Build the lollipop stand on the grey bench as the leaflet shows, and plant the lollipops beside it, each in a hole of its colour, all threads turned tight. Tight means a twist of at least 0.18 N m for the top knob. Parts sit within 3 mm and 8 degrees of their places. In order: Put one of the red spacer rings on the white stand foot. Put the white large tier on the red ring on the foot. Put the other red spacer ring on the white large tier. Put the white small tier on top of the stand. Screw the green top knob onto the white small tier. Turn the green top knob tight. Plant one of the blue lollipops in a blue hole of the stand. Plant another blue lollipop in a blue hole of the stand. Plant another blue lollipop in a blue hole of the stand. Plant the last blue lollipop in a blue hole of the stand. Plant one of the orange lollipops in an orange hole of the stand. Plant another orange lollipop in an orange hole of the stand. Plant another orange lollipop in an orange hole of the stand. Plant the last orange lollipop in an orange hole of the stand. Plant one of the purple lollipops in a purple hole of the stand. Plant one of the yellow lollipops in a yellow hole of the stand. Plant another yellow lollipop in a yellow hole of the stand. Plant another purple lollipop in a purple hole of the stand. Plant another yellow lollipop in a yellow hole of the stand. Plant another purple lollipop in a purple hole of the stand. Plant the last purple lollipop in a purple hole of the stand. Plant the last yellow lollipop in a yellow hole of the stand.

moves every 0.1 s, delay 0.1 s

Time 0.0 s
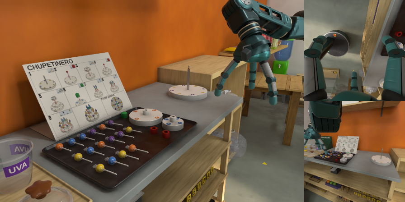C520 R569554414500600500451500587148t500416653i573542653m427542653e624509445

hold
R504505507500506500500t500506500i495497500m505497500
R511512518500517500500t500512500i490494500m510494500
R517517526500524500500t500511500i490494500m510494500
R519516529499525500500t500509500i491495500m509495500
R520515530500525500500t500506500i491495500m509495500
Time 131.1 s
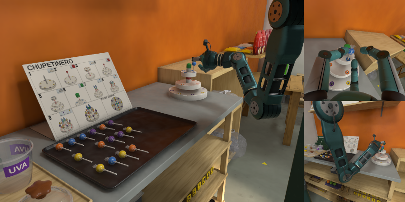C520 R561556563469524592594520526035t500474653i523513653m477513653e607583459

R501487511469515501500
R498488512468517502500
R494489512468519504500
R491490510469519504500
R490493508469519505500
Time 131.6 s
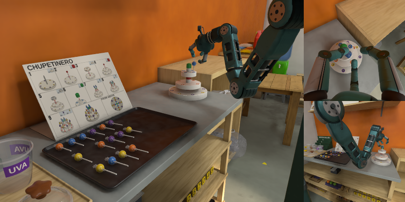C520 R561550568491571570595527484035t500474653i523513653m477513653e595572489

R491496507469519505500
R492498506470519505500
R494501505470519504500
R496505504471518503500
R497510504477515503500
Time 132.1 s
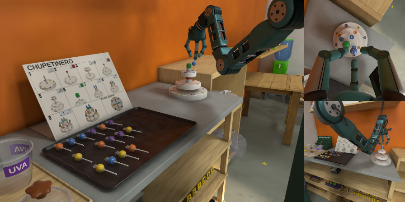C520 R557550570501598521579512440035t500474653i523513653m477513653e584551510

R498512503484510502500
R500511501492505501500
R500507500t500504500i497498500m504498500
R500504500500500501500t500506500i496497500m505497500
Rt500506500m505497500
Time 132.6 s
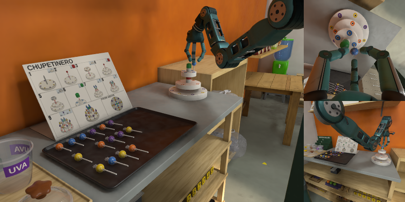C520 R556556571500600500570500429032t500476653i521512653m479512653e584545515

Rt500506500i495497500m505497500
Rt500506500i495497500m505497500
Rt500506500i495497500m505497500
Rt500506500i495497500m505497500
Rt500506500i495497500m505497500
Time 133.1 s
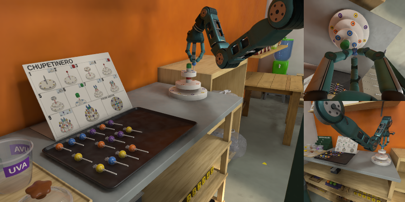C520 R556556571500600500571500429014t500486653i514508653m486508653e585545515

Rt500506500i495497500m505497500
Rt500506499i495497499m506497499
Rt500502499i498499499m503498499
Rt500504497i495497497m506496496
hold
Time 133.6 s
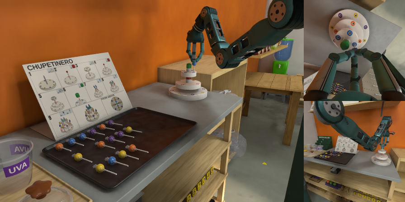C520 R556555571500600500571500429005t500491653i511506653m490506654e585545515

hold
Rm505497497
hold
hold
R500486500
R499474499502500498500
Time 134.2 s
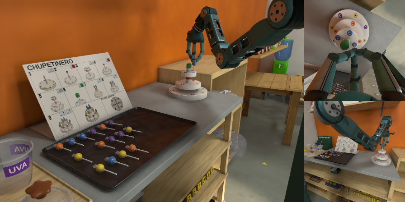C520 R557555571500600500571500429005t500491652i511506653m490506653e585545515

R496472496511501488500
R491477494518501479500
R481481510514498480500
R474486529505494487500
R477496530493489503500
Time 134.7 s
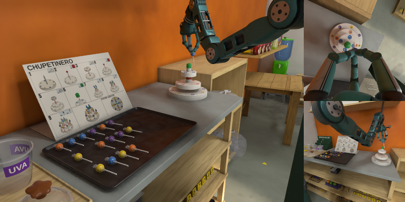C520 R551542574524595519571496430005t500491652i511506653m490506653e573539513

R484505521485487517500
R492508511482489517500
R497508504483492511500
R497508501490496506500
R498507500497499502500
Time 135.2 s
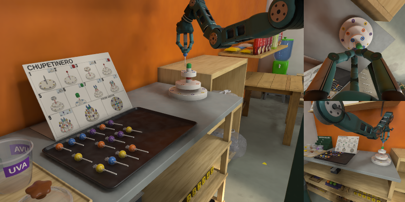C520 R545545581504600495583494445005t500491652i511506653m490506653e577524523

R500505500
hold
hold
R500500500t500503499i494497497
hold
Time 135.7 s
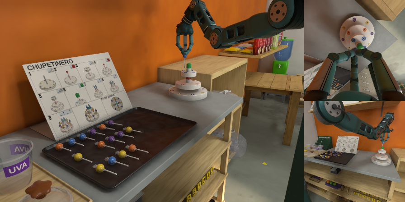C520 R544546581503600495584495445005t500491652i511506653m490506653e578524523

hold
hold
hold
R500501500
R499504500
R499506501
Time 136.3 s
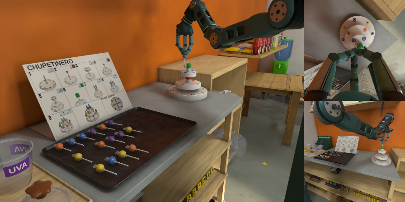C520 R544547581503600495584495445005t500491653i511506653m490506653e578524523

R499506501
R499505501
R499505500
R499505500
R499505500
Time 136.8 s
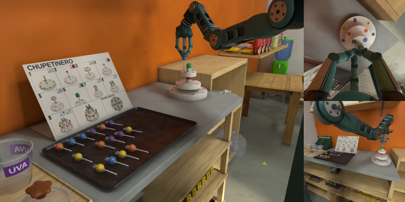C520 R544550581503600495584494445005t500491653i511506653m490506653e578525522

R500505500
R500505500
R500506500
R500506499
R500506499
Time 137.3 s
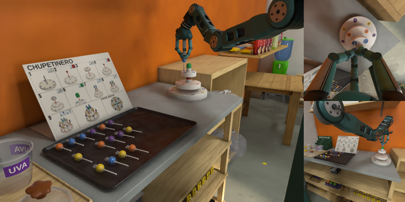C520 R543553581503600495584495445005t500491653i511506653m490506653e578527522

R500506500
R500504500
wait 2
Rt500502499i495498498m504498498
Rt500501499i498499499m501499499
Rt500499500i501500500m499500500
Rt500499500i501501500m499501500
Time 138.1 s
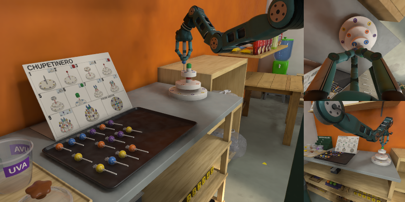C520 R544555581503600495584495445005t500491653i511506653m490506653e578529521

Rt500498500i502501500m498501500
R500500500t500497500i502501500m498501500
Rt500493500i505503500m496503500
R500500500t500492500i506503500m495503500
Ri503502500
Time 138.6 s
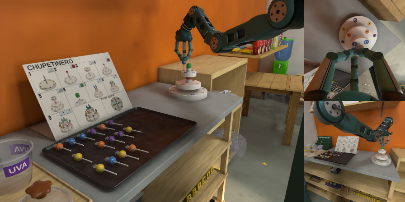C520 R543555581503600495584495445012t500487653i514508653m487507653e578529521

hold
R499498499t500498500
R498487497500498501500t500496500i503502499m497502499
R495477492500496501500
R485479478500492503500
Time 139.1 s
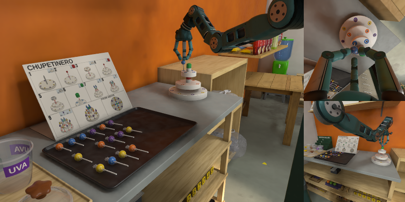C520 R543553581503600495584495446023t500480653i517510653m483510653e578528522

R475489463500488504500i501501500
R470499455500486504500
R469504454499487503500
R470508455499489502500
R472510455498489502500
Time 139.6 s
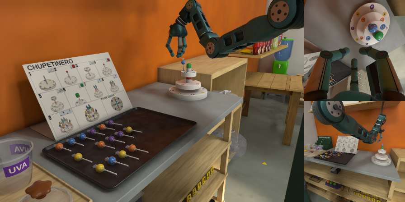C520 R532548565498600496593501462029t500477653i520511652m480511652e572534516

R474511454498489502500
R474511453499490502500
R475512453499490501500
R476512453498490501500
R476511453499491501500
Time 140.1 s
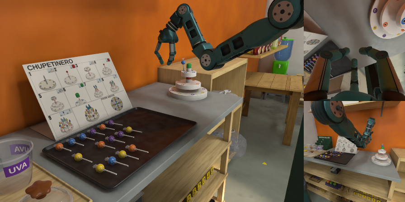C520 R516554537496600494599503483029t500477653i520511652m480511652e564545503

R477511452499491501500
R478511451499490500500
R479510452499490500500
R479510451499490501500
R480510451499490501500
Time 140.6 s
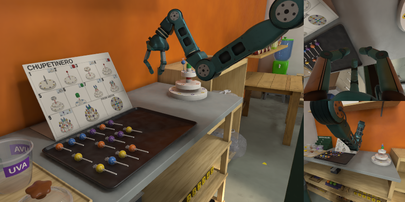C520 R504560511496600492600504501029t500477653i520511652m480511652e557553489

R480509451500490500500
R481509450500490500500
R481509450500490500500
R481509450500490500500
R482508450500490500500
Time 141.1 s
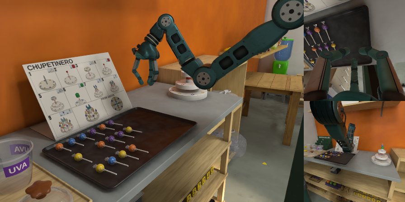C520 R493565484497600491598504520029t500477653i520511652m480511652e552557474

R482508450500490501500
R482507450500489501500
R483507449501489500500
R484507449501490501500
R485508449501490501500
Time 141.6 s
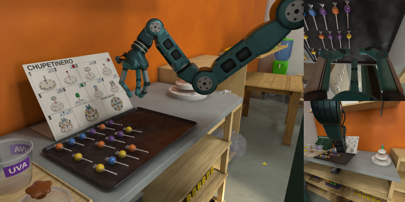C520 R484569459499600492593504537029t500477653i520511652m480511652e548557459

R485509448501490501500
R486509448501490501500
R487510448501489501500
R487511449502489501500
R488513449502488501500
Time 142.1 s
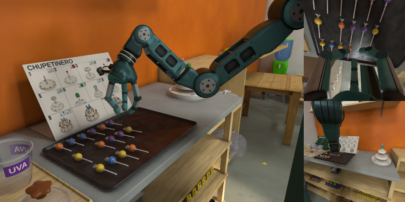C520 R476574429500600494583503556029t500477653i520511652m480511652e544555444

R489515450502488501500
R490521453503487500500
R492524459503487500500
R495522476501491501500
R498517493
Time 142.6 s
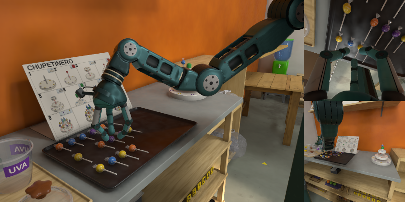C520 R470584403501600500567499574029t500477653i520511652m480511652e541548431

R500512501
R501507502
R500503501
hold
hold
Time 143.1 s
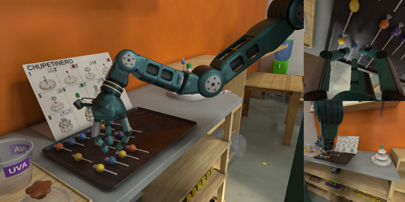C520 R470590401500600500565500576029t500477653i520511652m480511652e543550430

R500500500
hold
hold
R500512500
R499523499
R500525499
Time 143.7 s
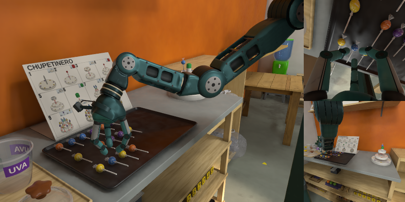C520 R469592401500600500565500576029t500477653i520511652m480511652e543550430

R500521500
R500515500
R500509500
hold
hold
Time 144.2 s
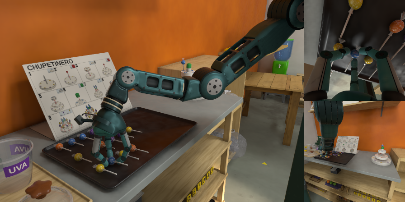C520 R469602401500600500565500576029t500477653i520511652m480511652e544552430

Rt500503500i498499500m502499500
Rt500505500i494496500m507496500
Rt500505500i491495500m508495500
Rt500505500i496498500m504498500
Rt500502499i499499499
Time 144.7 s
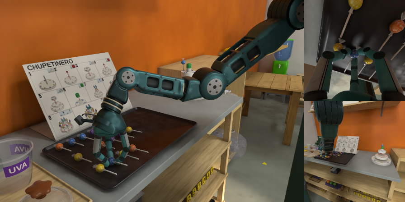C520 R469602401500600500565500576020t500481653i516509653m485509653e544552430

R500501500t500505497i495497496m506497496
Rt500508495i490494494m510494494
Rt500510496i488493494m511493494
Ri489494495
hold
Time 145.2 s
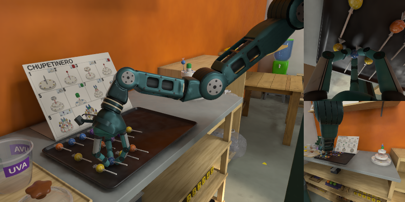C520 R469602401500600500565500576018t500482652i515509652m485508652e544552430

Rt500509496
hold
hold
R501482503501500501500
R504464508503500504500
R510463522506500509500
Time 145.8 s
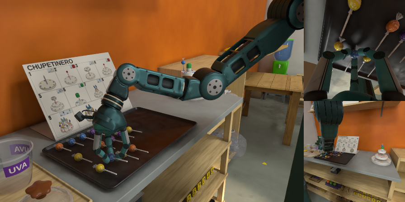C520 R469597402498600501565500576018t500482653i516509652m485508652e544552431

R518471536509500513500
R521478545511501514500
R521483548511501512500
R521487550510501510500
R521489550509501510500
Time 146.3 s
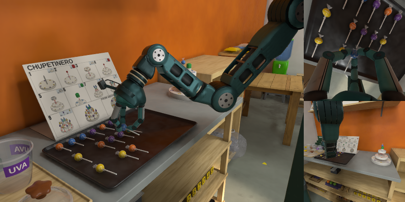C520 R478583423476595517565503576018t500482652i516509652m485508652e556564436

R521491550509501509500
R521491550509502509500
R521491551509502509500
R521491550509502508500
R522492549509502508500
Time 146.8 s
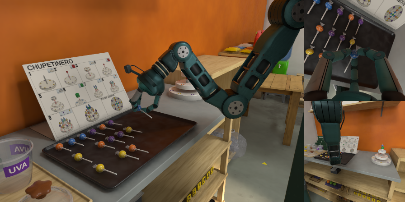C520 R489577450459586532566504575018t500482652i515509652m485508652e569574445

R522491549510503508500
R523490549510503508500
R523490548510503508500
R523490547510504507500
R523489547510504507500
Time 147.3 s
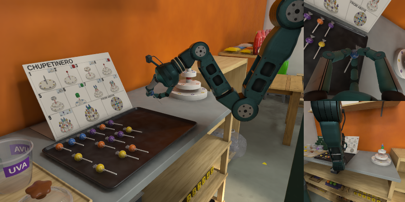C520 R501572477449572548569501572018t500482652i515509652m485508652e583580452

R523488547510504508500
R524487547510505508500
R524487546511506507500
R525487546511506507500
R525487545511506507500
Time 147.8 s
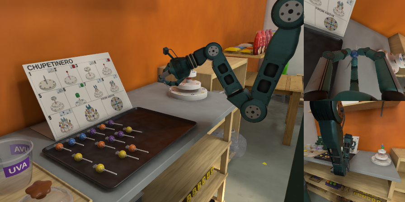C520 R514565503445554564575499566018t500482652i515509652m485508652e595583455

R525487545511506507500
R526488545511506507500
R527488545511507507500
R527488545512507507500
R528489545512507507500
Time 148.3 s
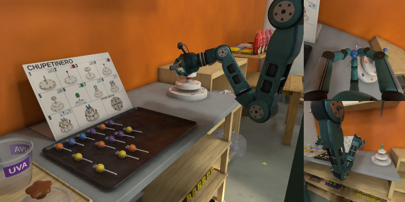C520 R528557528447532579582497557018t500482653i515509652m485508652e602583455

R529490544511507507500
R529490543511507507500
R530491543513508507500
R531493543513508508500
R531496543514508509500
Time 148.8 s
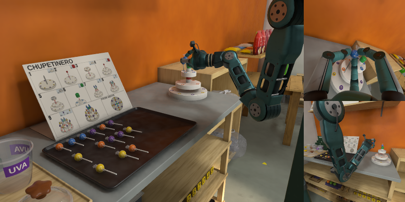C520 R544551552455507589589497545018t500482653i515509652m485508652e605583457

R530500541515508509500
R523507531513508507500
R515511520510506505500
R507511509505504503500
R502507502
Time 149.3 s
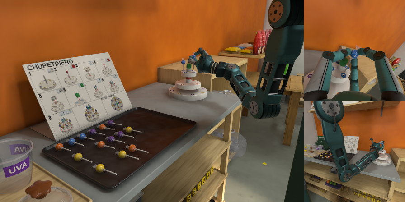C520 R557553569467482593594501534018t500482652i515509652m485508652e606583460

R499503499
hold
R500501500
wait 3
R500501500
R500503501
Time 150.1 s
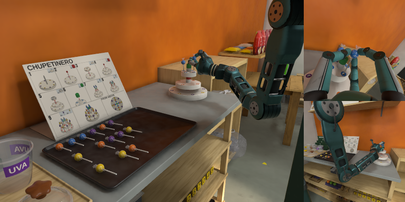C520 R557554569468481593595502533018t500482652i515509652m485508652e606583459

R501505501
R501505501t500510496i490493495m510494495
R500505500i490493495
R500506500i490493495
R500506500i490493495
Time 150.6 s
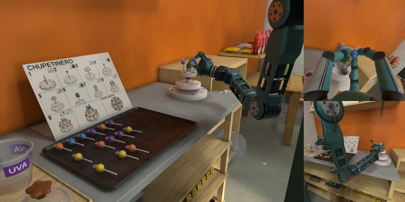C520 R557557569468481593595502533018t500482653i516509652m485508652e606583459

R500506500i490493495
R500505500i490493495
R500506500i490493495
R500506500i490493495
Ri490493495
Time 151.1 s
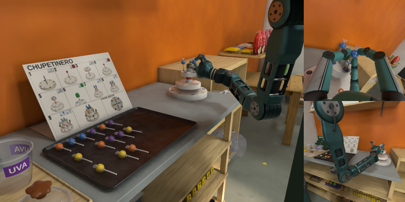C520 R557560569468481593595502533018t500482653i515509652m485508652e607583458

Ri490493495
Ri490493495
Rt500510495i490493495
Rt500507497i493495497m507496497
Rt500502499i498498499m502499499
Rt500499500i501500500m499500500
Rt500499500i501501500m499501500
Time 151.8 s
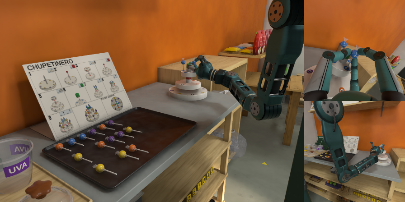C520 R557561569468481593595502533020t500481653i516509652m485509652e607583458

Rt500498500i502501500m499501500
Rt500498500i502501500m498501500
Rt500497500i503501500m497502500
Ri501501500
Rm499501500
hold
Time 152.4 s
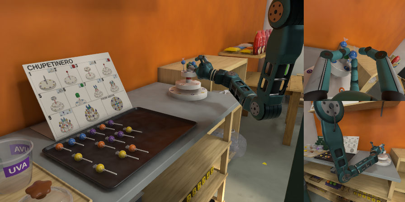C520 R557561569468481593595502533027t500478653i519511652m482511653e607583458

R501501499
R502503495498500499500i501500500m499500500
R505503490495499500500t500498500i503502500m497502500
R509499487489494505500t500497500
R514495486483491509500
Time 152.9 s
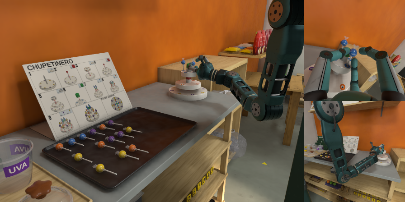C520 R558562567468485593594502533029t500476653i520511652m480511653e607584456

R517490490476493511500
R516487495471496511500
R511486499470499509500
R506488502470502506500
R501488506469505504500
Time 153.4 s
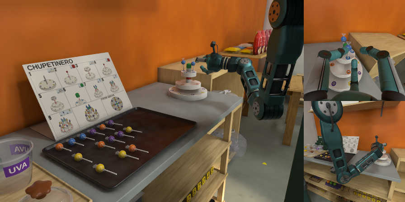C520 R565557562458519589588535534035t500474653i522513652m478513653e608583459

R497489509467508503500
R494490511466511502500
R491492512466512501500
R490492512466514499500
R489492511467516498500
